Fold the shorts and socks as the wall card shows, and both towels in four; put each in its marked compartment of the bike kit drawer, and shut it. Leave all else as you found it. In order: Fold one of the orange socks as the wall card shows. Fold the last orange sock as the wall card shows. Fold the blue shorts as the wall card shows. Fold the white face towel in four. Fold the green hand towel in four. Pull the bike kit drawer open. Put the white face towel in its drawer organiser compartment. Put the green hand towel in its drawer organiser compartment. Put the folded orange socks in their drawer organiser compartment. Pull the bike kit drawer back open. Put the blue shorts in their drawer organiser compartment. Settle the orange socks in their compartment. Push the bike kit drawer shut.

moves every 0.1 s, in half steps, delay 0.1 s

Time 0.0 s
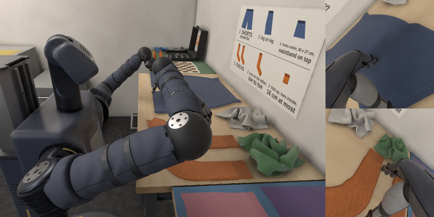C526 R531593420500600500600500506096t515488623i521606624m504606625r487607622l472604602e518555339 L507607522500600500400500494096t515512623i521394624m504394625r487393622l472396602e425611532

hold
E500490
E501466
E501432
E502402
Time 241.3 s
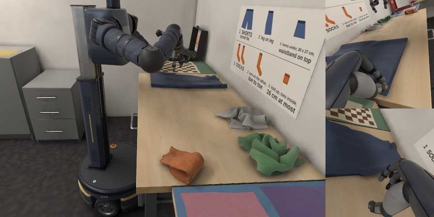C526 R525577541493600505560500580030t515515625i515578625m506543574r490540566l479539559e494545442 L484611632496586449438538568000t515463625i517448626m506455563r490457556l478458551e416529688

hold
hold
L500498502t502483494
L500494502t501489496i501508497m500500502r500501502l500500501
Lt501502499i500494500m500501507r500504504l501501503
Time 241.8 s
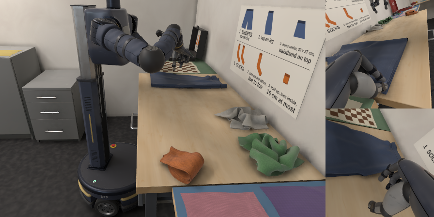C526 R525577541493600505560500580030t515515625i515578625m506543574r490540566l479539559e494545442 L484611633497585448438539568000t515463625i517448626m506455563r490457556l478458551e415530688

Lt500512499i498483500m500500508r500502508l501502507
Lt501514499i499482499m500500506r500501505l500502505
Lt500512500i499486499m500499503r500500503l500501503
Lt500505500i500495500m500500502r500500502l500500502
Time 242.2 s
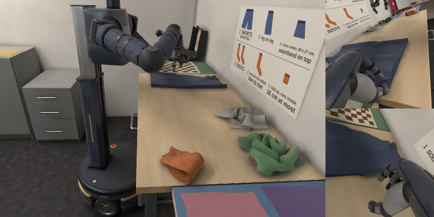C526 R525577541493600505560500580030t515515625i515578625m506543574r490540566l479539559e494544442 L484611633497585448438539568011t515471624i515435626m507456571r490460563l479460557e415529688

Lm500500502r500500502
L492492510r500500502l500500502
L482482528r500500502
L482472530506500500500m500501501
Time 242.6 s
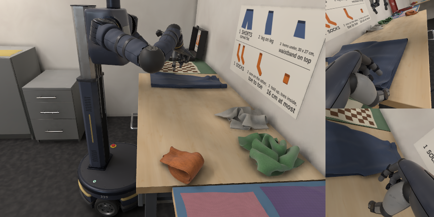C526 R525577541493600505560500580030t515515625i515578625m506543574r490540566l479539559e494545442 L483609635497585448438539568019t515477624i515430626m507456573r490460565l478461559e412528687

L492462520514500498500
L502450508518500498500
L512442504520500498500
L512454502514500498500
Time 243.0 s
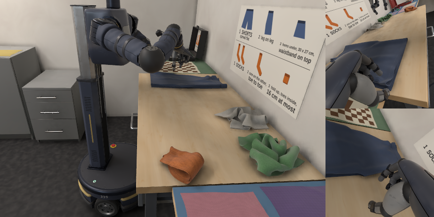C526 R525577541493600505560500580030t515515625i515578625m506543574r490540566l479539559e494545442 L482602639498590456439534571018t515477624i515430626m507457574r490460566l478461559e407522684

L506480500506500500500
hold
hold
hold
